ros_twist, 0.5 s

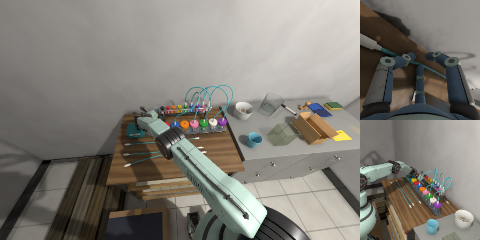R 738 306 821, 74 -33 -59, -9 -91 40, 27, tips 0 -20 146, 19 11 146, -19 11 146. Base. Head -6 50. Camera 47 202 1552, 64 -7 -77, -11 -99 0

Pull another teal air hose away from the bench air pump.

twist: {linear: {x: -0.004, y: 0.001, z: -0.010}, angular: {x: 0.00, y: 0.00, z: 0.00}}
gripper: {position: 0.004}
thumb: {thumb_x: 0.000, thumb_y: 0.012, thumb_z: 0.001}
index: {index_x: -0.010, index_y: -0.005, index_z: 0.001}
middle: {middle_x: 0.009, middle_y: -0.006, middle_z: 0.001}
cmd_vel: {linear: {x: 0.000, y: 0.000}, angular: {z: 0.000}}
head: {pan: 0.00, tilt: 0.00}
